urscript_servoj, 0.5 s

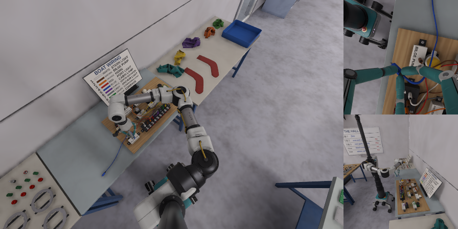R joints 84 27 -83 97 -91 96 -106, 452 -10 182, -8 0 -100, 99 -8 -8, 7, tips 0 -13 200, 7 4 198, -9 4 199. Torso joints 446. Base. Camera 33 -43 1100, 38 -27 -89, -59 -81 0
servoj([1.4581, 0.4783, -1.4539, 1.6905, -1.5926, 1.6741, -1.8502])
rq_move(244)
set_thumb([0.000, -0.013, 0.200])
set_index([0.007, 0.004, 0.198])
set_middle([-0.009, 0.004, 0.199])
set_torso([0.446])
set_base([0.000, 0.000, 0.0000])

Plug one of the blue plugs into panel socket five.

servoj([1.4565, 0.4903, -1.4520, 1.6970, -1.5916, 1.6719, -1.8551])
rq_move(255)
set_thumb([0.000, -0.013, 0.199])
set_index([-0.001, 0.002, 0.196])
set_middle([-0.001, 0.002, 0.196])
set_base([0.000, -0.001, 0.0003])
